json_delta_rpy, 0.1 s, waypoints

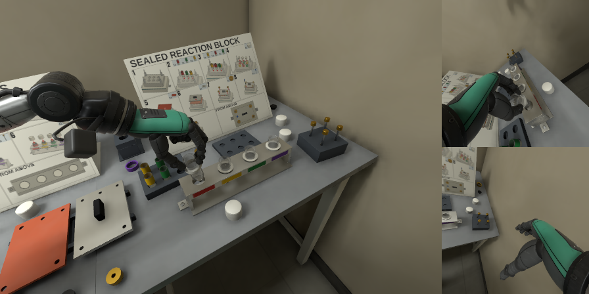R 530 -169 306, 0 1 -100, 100 9 0, 96, tips 15 -12 123, 21 106 124, 4 106 125, -13 107 122, -28 104 102. L 406 229 129, 13 -12 -98, -74 65 -17, 21, tips 15 -28 124, 24 -64 126, 6 -65 125, -11 -43 56, -22 -42 51. Base. Head 24 27. Camera 188 37 389, 68 36 -64, 40 -91 -10

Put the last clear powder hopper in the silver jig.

{"right": {"position": {"x": -0.6, "y": 0.0, "z": -0.3}, "rotation": {"roll": -0.2, "pitch": 0.1, "yaw": -0.3}}, "left": {"position": {"x": -0.9, "y": 0.3, "z": -5.3}, "rotation": {"roll": -0.4, "pitch": -0.4, "yaw": 0.0}, "grip": 0.06, "thumb": {"thumb_x": 1.2, "thumb_y": -13.3, "thumb_z": -3.1}, "index": {"index_x": -1.0, "index_y": 8.3, "index_z": -1.9}, "middle": {"middle_x": -0.3, "middle_y": 6.3, "middle_z": -1.9}, "ring": {"ring_x": -0.2, "ring_y": -0.4, "ring_z": -0.3}, "little": {"little_x": 0.5, "little_y": 0.1, "little_z": 0.0}}, "base": {"forward": 0.4, "left": 0.2, "turn_left": 0.0}, "head": {"pan": 0.6, "tilt": 0.1}}
